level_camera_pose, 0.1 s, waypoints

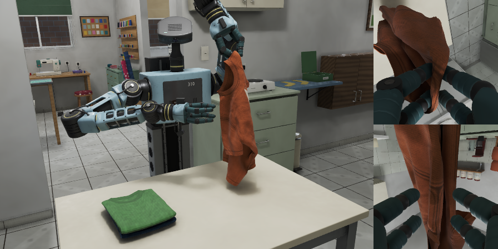R 75 265 1068, 98 0 -22, 22 0 98, 36, tips 19 -26 131, 19 27 131, -19 26 131, -19 -26 131. L 165 66 1067, 45 87 -23, 90 -42 14, 0, tips 17 8 132, 19 -7 133, -19 -6 133, -19 9 133. Base. Camera 548, -1 27 96, 100 4 0
R519566517598500478522500598036t500500500i500500500m500500500r500500500 L541517517545587477590458514000t500500500i500500500m500500500r500500500 B500500500

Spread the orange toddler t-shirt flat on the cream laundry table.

R523566516598500478522500598027t500502500i500497500m500498500r500502500 L541516517545586477589457513000t501469480i500543465m500542465r500459467
